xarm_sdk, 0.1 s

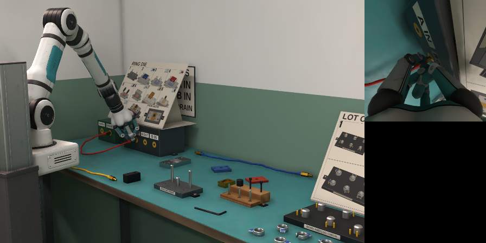R 626 70 61, 42 -14 -90, -5 -99 13, 2, tips 0 -10 145, -22 7 85, -3 -2 131, -8 11 144, 14 6 110. Base. Camera -1005 -1432 531, 79 59 -18, 60 -80 -1
arm.set_servo_cartesian([626.5, 70.0, 60.8, 172.1, -25.0, 0.3])
arm.set_gripper_position(11)
arm.move_thumb(0.0, -9.7, 145.3)
arm.move_index(-21.8, 7.1, 85.2)
arm.move_middle(-3.3, -1.7, 130.6)
arm.move_ring(-8.0, 10.8, 144.1)
arm.move_little(14.1, 5.7, 109.7)
base.move(0.0, 0.0, 0.0)

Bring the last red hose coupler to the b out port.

arm.set_servo_cartesian([628.6, 69.3, 60.8, 172.0, -25.1, 0.3])
arm.set_gripper_position(0)
arm.move_thumb(0.0, 1.2, 138.4)
arm.move_index(-19.8, 6.8, 93.3)
arm.move_middle(-4.0, -3.3, 129.1)
arm.move_ring(0.6, -2.6, 133.9)
arm.move_little(20.3, 6.6, 96.2)
base.move(0.1, -0.1, 0.0)
